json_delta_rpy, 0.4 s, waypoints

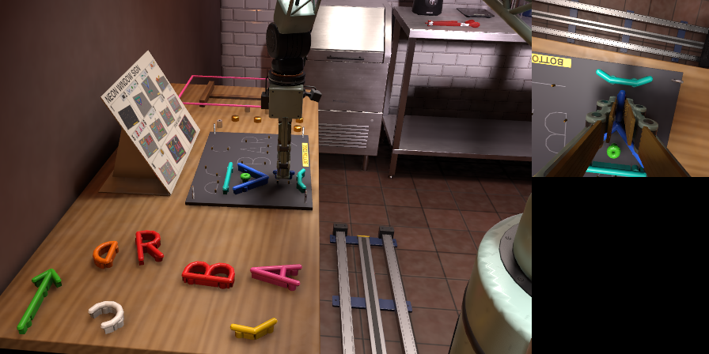R 844 -253 58, -1 0 -100, -77 64 1, 15. Base. Camera -88 520 694, 70 -53 -48, -60 -80 2

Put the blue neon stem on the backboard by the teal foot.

{"arm": {"position": {"x": -0.7, "y": -0.1, "z": -7.1}, "rotation": {"roll": 0.0, "pitch": 0.0, "yaw": -0.5}, "grip": 0.04}}
